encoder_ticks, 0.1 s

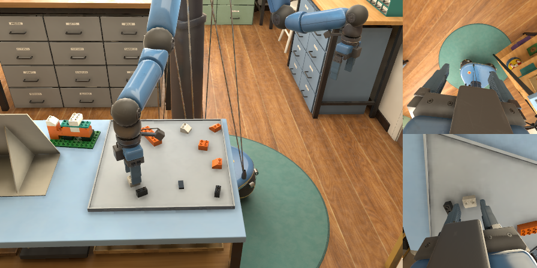R joints 54 36 50 0 -85 52, 407 -664 906, 0 0 -100, -96 27 0, 47. L joints 0 21 92 0 -113 0, 551 217 1007, 0 0 -100, 0 -100 0, 94. Torso joints 794. Base. Camera 1158 -1093 1698, -58 55 -60, 67 74 2
2661,2454,2615,2049,1075,2635,47,2050,2287,3099,2048,758,2046,94,794,0,0,2048

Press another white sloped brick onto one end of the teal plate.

2661,2460,2580,2049,1105,2635,47,2050,2287,3100,2048,758,2046,94,794,0,0,2048
